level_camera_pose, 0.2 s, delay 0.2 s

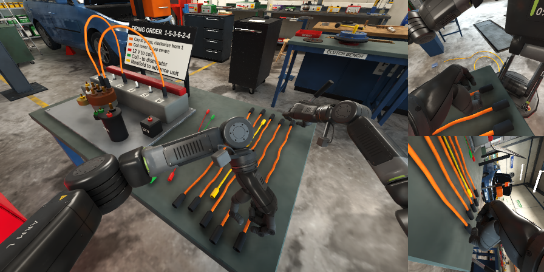R 373 412 580, 21 78 59, -82 -19 55, 8, tips 17 31 107, 18 63 108, 6 44 74, -10 40 66, -21 40 59. L 96 417 164, -27 90 -34, -83 -4 56, 8, tips 17 -31 107, 18 -63 108, 6 -44 74, -10 -41 66, -22 -39 59. Base. Head 0 30. Camera 444, 0 65 76, 100 0 0
R593603395521578559418481555008t500500500i500500500m500500500r500500500l500500500 L524604291473590466417496556008t500500500i500500500m500500500r500500500l500500500 B500500500 E500500

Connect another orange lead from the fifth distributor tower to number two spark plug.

R593610396519578560418479554001t500505500i500495500 L524611291473590466417496556002t500496499i500505500 E499501
